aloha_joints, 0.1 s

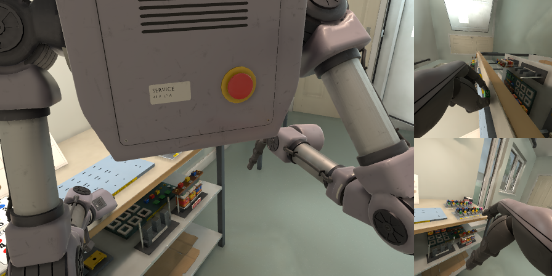R joints -46 11 139 17 -26 17, 316 -239 211, 45 38 -81, 89 -17 42, 96, tips 15 -12 123, 26 105 124, 5 106 125, -16 106 122, -40 102 103. L joints -19 4 98 65 -24 -123, 426 217 15, 76 21 -61, -41 89 -20, 4, tips 13 -33 124, 22 -60 126, 5 -44 68, -11 -40 60, -27 -37 55. Torso joints 641. Base. Camera -447 89 655, 87 -23 -44, -27 -96 -3
[-0.332, 0.064, 1.707, 1.130, -0.423, -2.150, 0.04, 0.013, -0.033, 0.124, 0.022, -0.060, 0.126, 0.005, -0.044, 0.068, -0.011, -0.040, 0.060, -0.027, -0.037, 0.055, -0.799, 0.200, 2.420, 0.300, -0.452, 0.297, 1.00, 0.015, -0.012, 0.123, 0.026, 0.105, 0.124, 0.005, 0.106, 0.125, -0.016, 0.106, 0.122, -0.040, 0.102, 0.103, 0.641, 0.000, 0.000, 0.000]

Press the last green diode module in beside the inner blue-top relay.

[-0.333, 0.063, 1.709, 1.123, -0.424, -2.144, 0.00, 0.016, -0.041, 0.122, 0.022, -0.051, 0.124, 0.005, -0.044, 0.065, -0.011, -0.040, 0.058, -0.027, -0.038, 0.054, -0.799, 0.200, 2.420, 0.300, -0.452, 0.297, 1.00, 0.015, -0.012, 0.123, 0.026, 0.105, 0.124, 0.005, 0.106, 0.125, -0.016, 0.106, 0.122, -0.040, 0.102, 0.103, 0.641, 0.000, 0.000, 0.000]
